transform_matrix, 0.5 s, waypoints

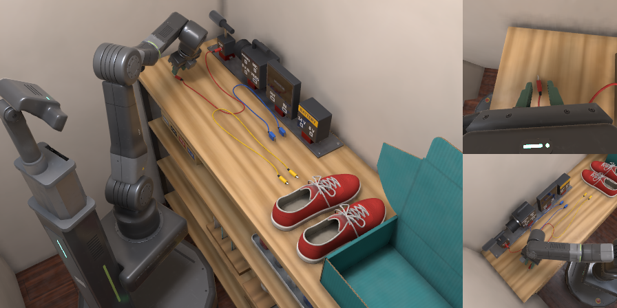R 528 176 49, 9 50 -86, 98 -17 0, 30. Camera -485 -848 1110, 54 42 -73, 59 -81 -3
matrix: 0.149 0.985 0.088 0.528 0.851 -0.173 0.496 0.176 0.504 0.001 -0.864 0.049; gripper: 0.030

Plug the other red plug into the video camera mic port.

matrix: 0.102 0.994 0.051 0.526 0.862 -0.113 0.495 0.177 0.497 -0.007 -0.868 0.015
